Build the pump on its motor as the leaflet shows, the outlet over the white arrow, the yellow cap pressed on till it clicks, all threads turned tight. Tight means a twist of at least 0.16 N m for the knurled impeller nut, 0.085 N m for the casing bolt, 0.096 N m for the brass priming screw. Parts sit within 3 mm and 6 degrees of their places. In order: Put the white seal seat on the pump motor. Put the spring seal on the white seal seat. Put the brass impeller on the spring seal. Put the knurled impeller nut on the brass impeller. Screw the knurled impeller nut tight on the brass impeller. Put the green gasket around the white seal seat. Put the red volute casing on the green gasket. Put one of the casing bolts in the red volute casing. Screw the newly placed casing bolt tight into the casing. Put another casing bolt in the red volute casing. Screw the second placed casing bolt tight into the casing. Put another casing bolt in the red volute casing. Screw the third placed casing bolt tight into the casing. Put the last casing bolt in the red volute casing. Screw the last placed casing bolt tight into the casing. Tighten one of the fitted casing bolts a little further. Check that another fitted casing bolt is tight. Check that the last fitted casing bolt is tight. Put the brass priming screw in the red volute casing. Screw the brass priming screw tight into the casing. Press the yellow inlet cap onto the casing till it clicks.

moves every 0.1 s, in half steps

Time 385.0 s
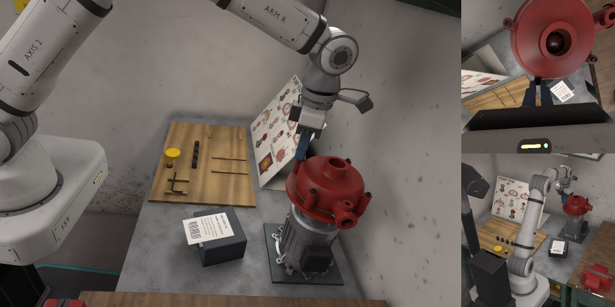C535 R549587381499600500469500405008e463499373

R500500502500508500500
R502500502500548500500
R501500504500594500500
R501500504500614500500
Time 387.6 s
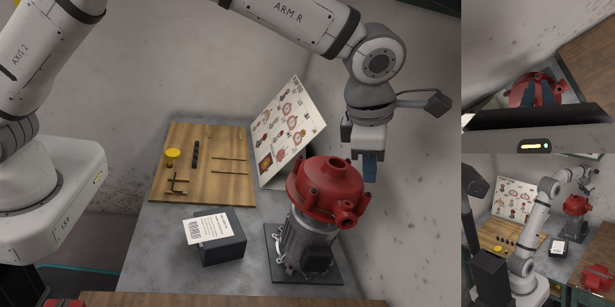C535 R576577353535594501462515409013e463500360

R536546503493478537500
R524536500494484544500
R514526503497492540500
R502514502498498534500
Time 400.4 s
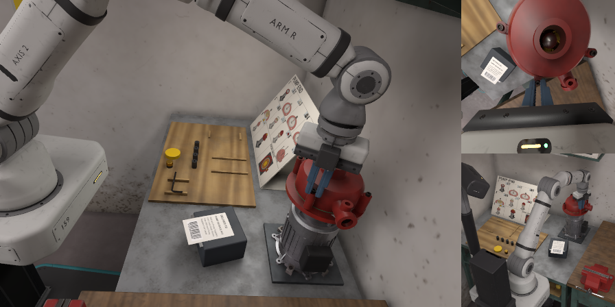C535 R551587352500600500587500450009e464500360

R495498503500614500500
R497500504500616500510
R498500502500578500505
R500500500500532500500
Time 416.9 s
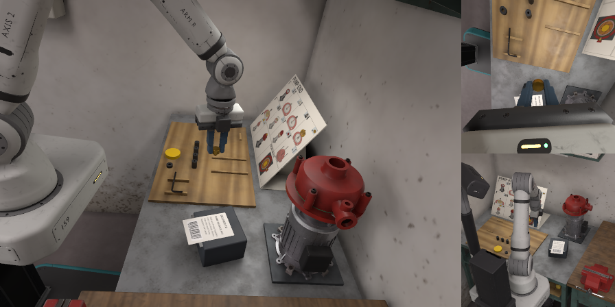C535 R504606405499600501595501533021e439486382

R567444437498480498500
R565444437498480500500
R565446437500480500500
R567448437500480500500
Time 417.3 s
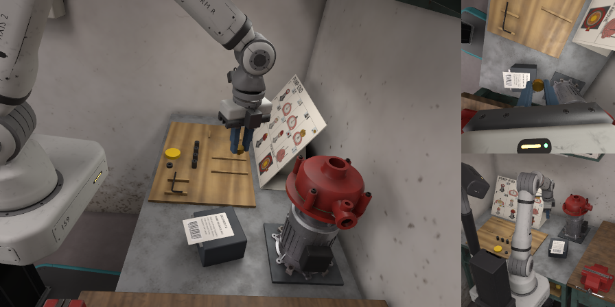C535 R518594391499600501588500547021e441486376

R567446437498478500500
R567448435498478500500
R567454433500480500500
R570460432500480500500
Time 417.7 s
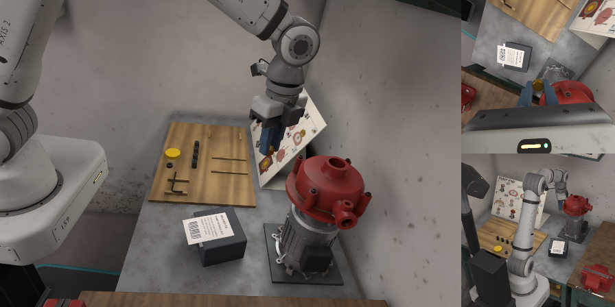C535 R533583377499600501580500560021e447488371

R572468432500478500500
R574476430500478498500
R575484426498478498500
R575492426498480500500
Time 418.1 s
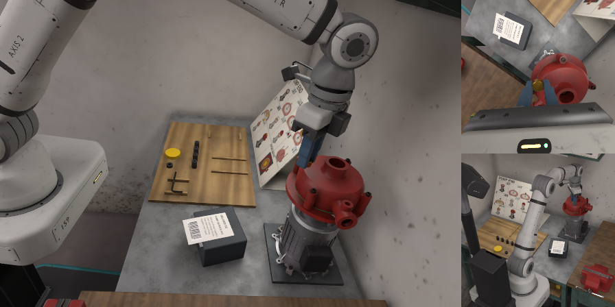C535 R549578361499600500568500573021e458496365

R574498428500480500500
R572502430500480498500
R565502437500482498500
R545512457498488500500
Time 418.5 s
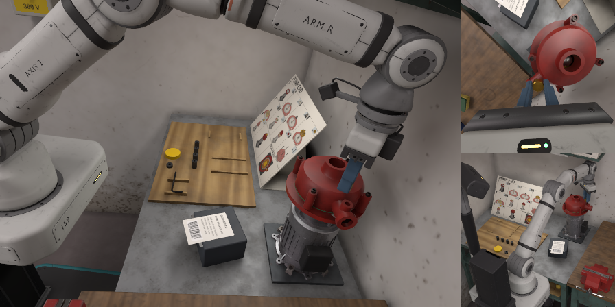C535 R564578347499600501558500582021e472508358

R522520478498494500500
R508514491
hold
hold
hold
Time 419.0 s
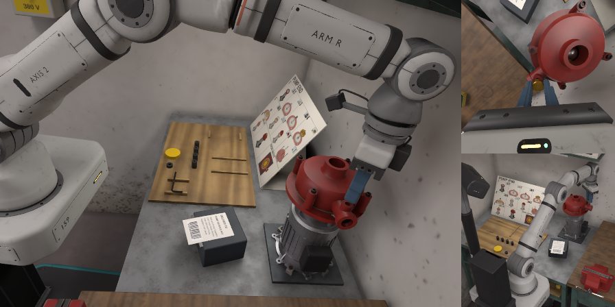C535 R566581345499600500556500583021e475512357

R498506500
R498514498502500500500
R500516498
R500514500
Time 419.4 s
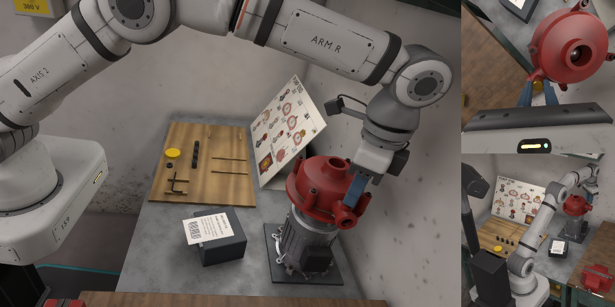C535 R566583345499600501556500583021e475513356

R498508502
hold
hold
R500502500500548500500
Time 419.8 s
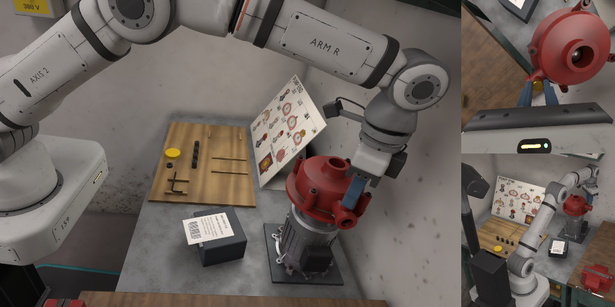C535 R565584345499600501556500583021e475513356

R500502500500596500500
R500502500500614500500
R500502500500616500500
R502502500500618500500
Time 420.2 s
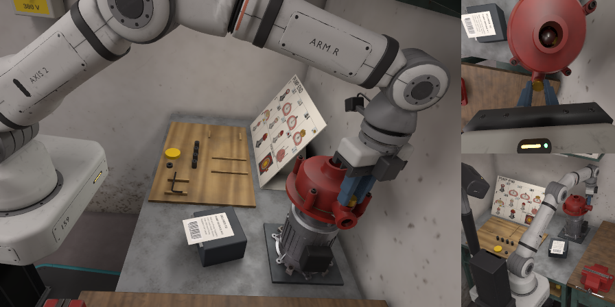C535 R565584345500600501598500519021e475513356

R502502500500618502500
R502502500500616502500
R502502500500616500500
R502502500500616500500
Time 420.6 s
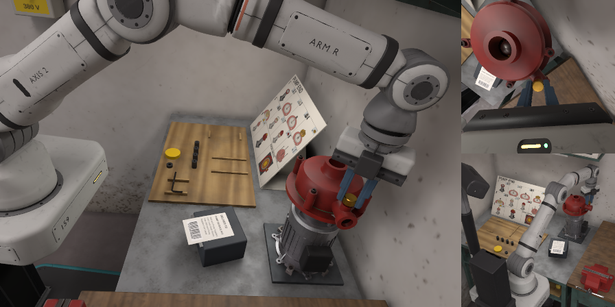C535 R565584345500600501577501437021e475513356

R502502500500616502500
R502502500500616502500
R502502500500618500500
R502502500500618500500
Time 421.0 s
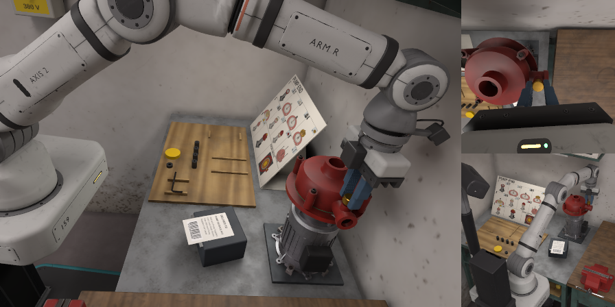C535 R565584345500600501501501400021e475513356

R502502500500616500500
R502502500500616500500
R502502500500616500500
R502502500500616500500
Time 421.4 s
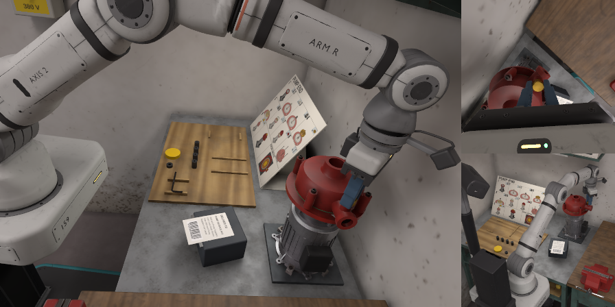C535 R565584345500600501424500435021e475513356

R502502498500616502500
R502502498500616502500
R502502498500616500500
R500502498500616500500
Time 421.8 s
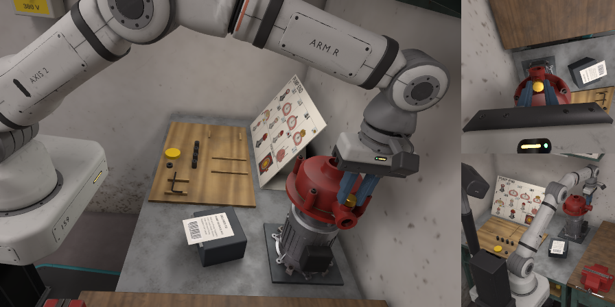C535 R565584345499600501401499517021e475513356

R500502500498616502500
R500502500500616502500
R500502500500608500510
R500502500500568500507
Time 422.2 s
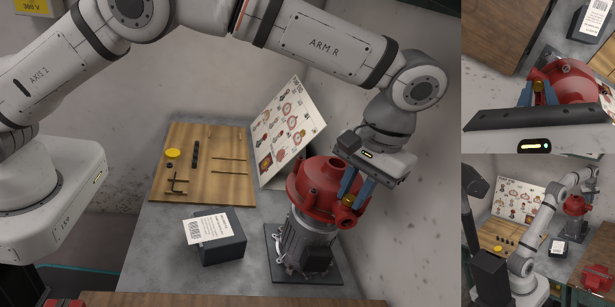C535 R565584345500600501448499585021e475512356

hold
hold
R500498500
hold
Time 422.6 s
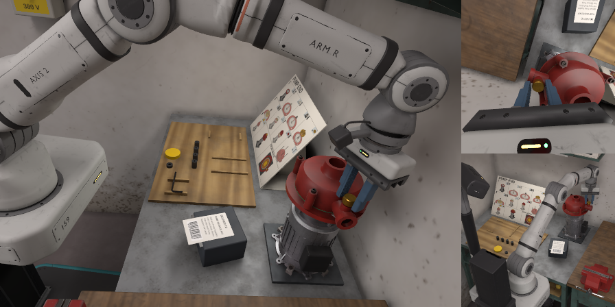C535 R565585345500600501457499590028e475513356

hold
hold
R500498500500454500500
R500500500500406500500
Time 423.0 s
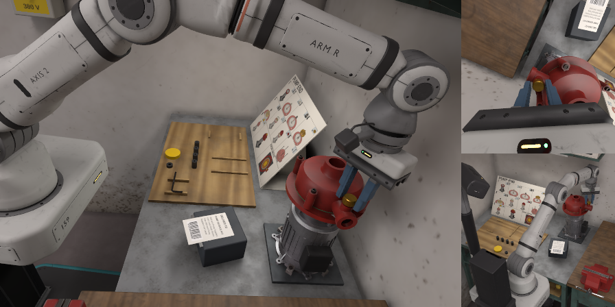C535 R566585345499600501437499577028e475513356

R500500500500388500500
R498500500500386500500
R498498500500386500500
R500498500500388498500
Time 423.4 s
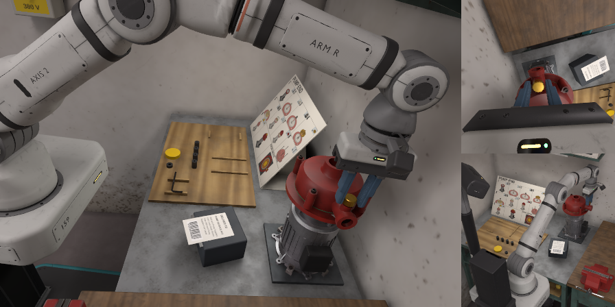C535 R565585345499600500400499503028e475513356

R500500500502388498500
R500500500500386500500
R500500500500386500500
R500500500500388500500
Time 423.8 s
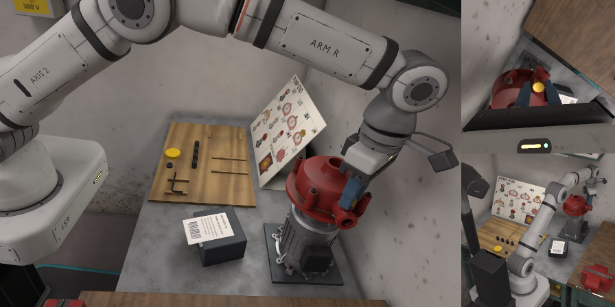C535 R566585345500600501432500427028e475513356

R498500500500388500500
R500500500500386500500
R500498500500386500500
R500498500500388500500
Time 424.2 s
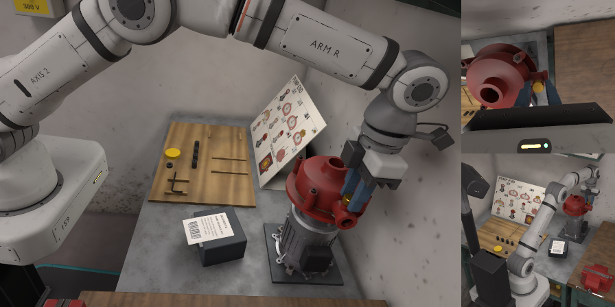C535 R566585345499600501510501401028e475513356

R498500500500388500500
R500500500500386500500
R500500500500386498500
R500500500500388498500
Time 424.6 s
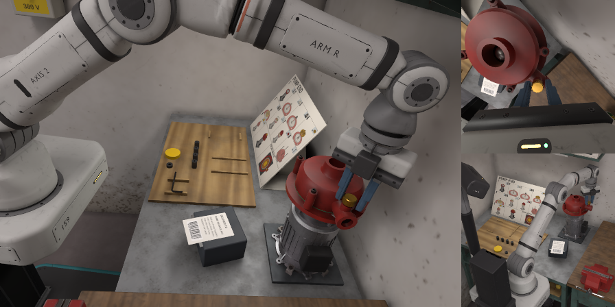C535 R566585345500600501582501442028e475513356

R498498500500388500500
R500498500500386500500
R500500500500386500500
R500500500500388500500
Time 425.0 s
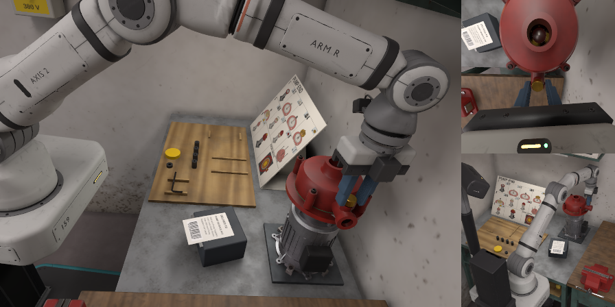C535 R565585345499600501597501523028e475513356

R500500500500388500500
R500500500500394498471
R498500500500434498500
R498498500500478500500
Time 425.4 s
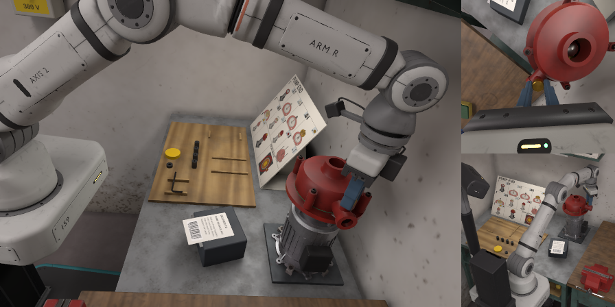C535 R566585345500600501566500575022e475513356

hold
R500498502500500500500
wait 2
R500498500500548500500
R500498500500596500500
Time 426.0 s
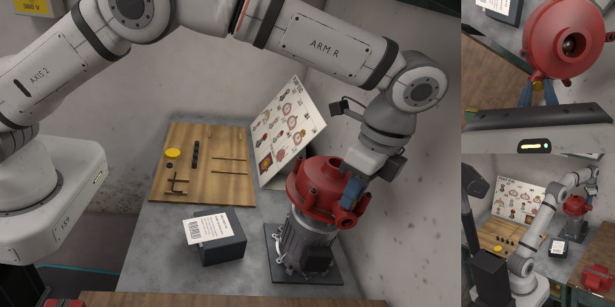C535 R565585345500600501582500557021e475513356

R500498502500612500500
R500498502500612500500
R500498502500612500500
R502498502500614500500
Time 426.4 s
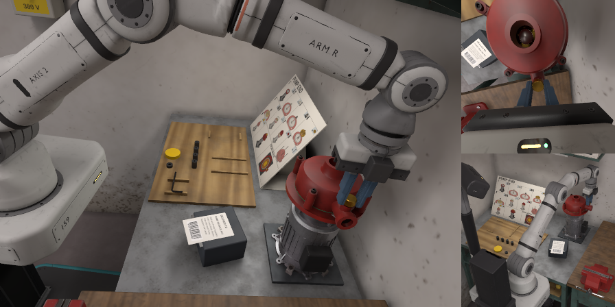C535 R565585345500600501597500476021e475512356

R502498502500614500500
R502498502500614500500
R502498500500612502500
R502498500500612500500
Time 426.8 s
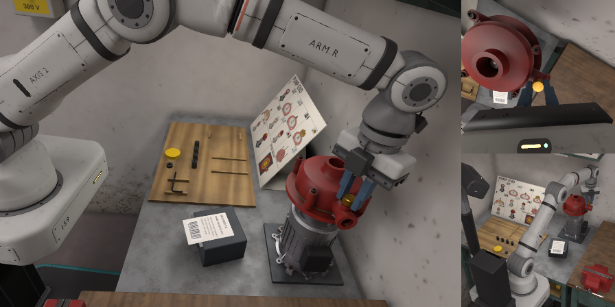C535 R565585345499600500546501411021e475513356

R502498500500614500500
R504498501500614500500
R504498501500614500500
R504498499500612500500
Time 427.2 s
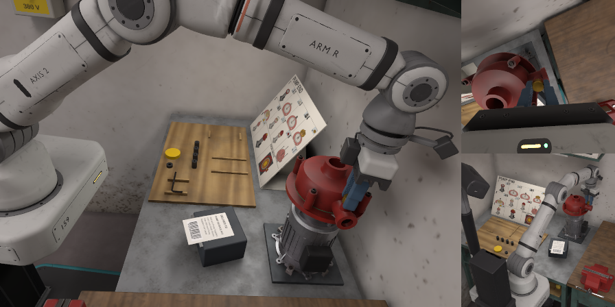C535 R565585345499600501463500407021e475513356

R502498498500612500500
R502498498498614498500
R502498498498614500500
R502498498498614500500
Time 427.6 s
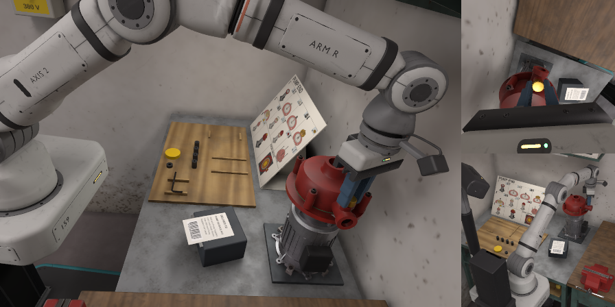C535 R565585345499600501406500466021e475513356

R502498498498614500500
R502498498500612500500
R500498498500612500500
R500498498500614502500
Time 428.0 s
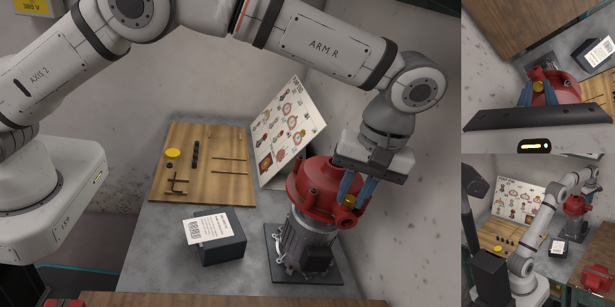C535 R565585345500600501413499549021e475513356

R500498498500614502500
R500498498500606502510
R500498498500566502507
hold
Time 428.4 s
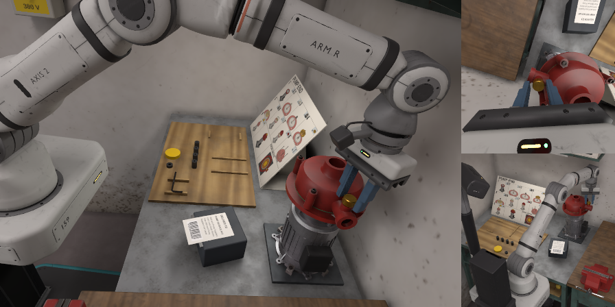C535 R566585345499600501457499590030e475513356

hold
R498500500500500500500
hold
hold
hold
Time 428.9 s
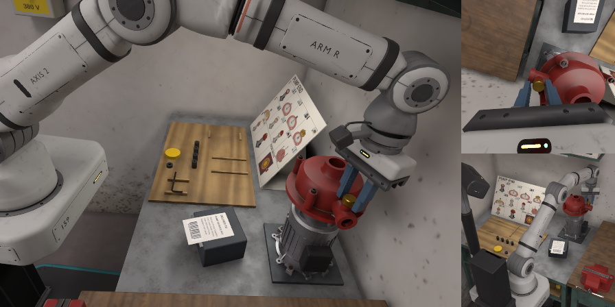C535 R565585345499600501457499590028e475513356

R500500500500452500500
R500500500500404498500
R500500502500388498500
R498498502500388500500
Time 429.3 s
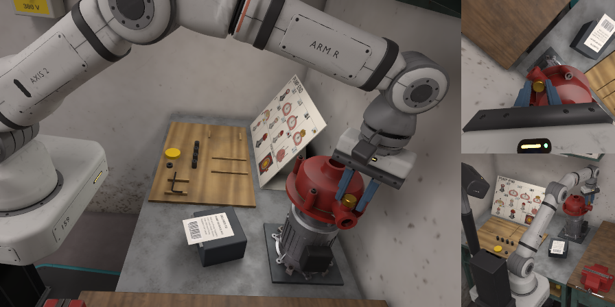C535 R566585345500600501416499553028e475513356

R500498500500388500500
R500500500500386500500
R500500500500386500500
R500500500500388500500
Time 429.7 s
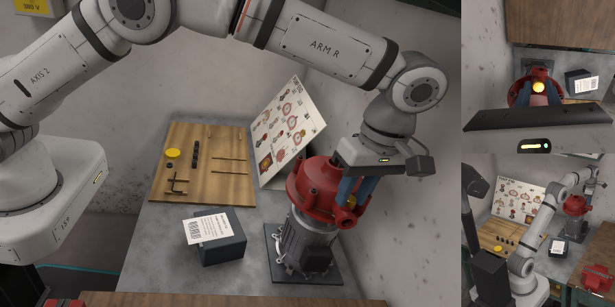C535 R566585345499600501404499471028e475513356

R500500500500388500500
R498500500500386500500
R498498500502386500500
R500498500502388500500
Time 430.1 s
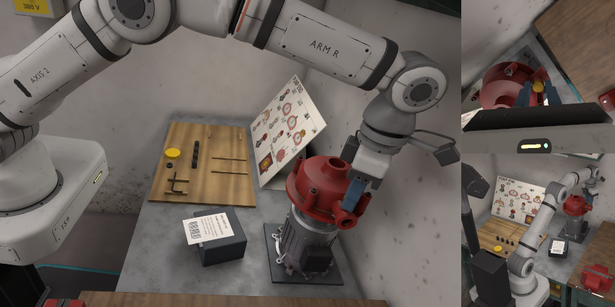C535 R565585345499600501458500409028e475513356

R500500500500388498500
R500500500500386498500
R498498500500386500500
R500500500500388500500
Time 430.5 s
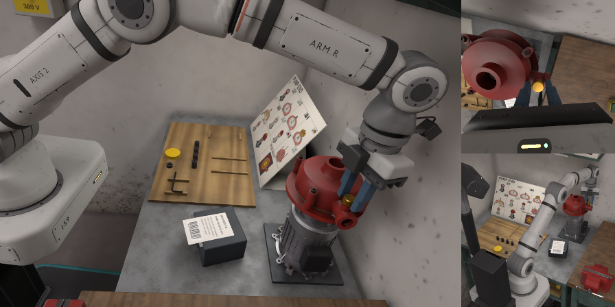C535 R565585345499600501541501409028e475513356

R500500500500388500500
R500500500500386500500
R500500500500386498500
R500500500500388498500
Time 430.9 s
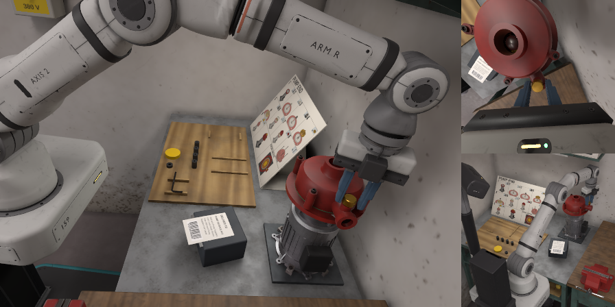C535 R566585345499600501596501471028e475513356

R498498500500388500500
R500498500500386500500
R500500500500386500500
R500500500500396498471
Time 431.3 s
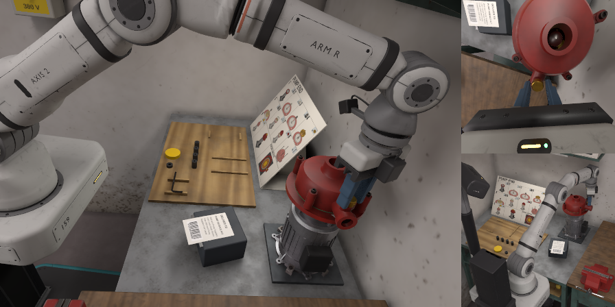C535 R566585345499600501585500553028e475513356

R500500500500436498500
R500498500500476500500
hold
hold
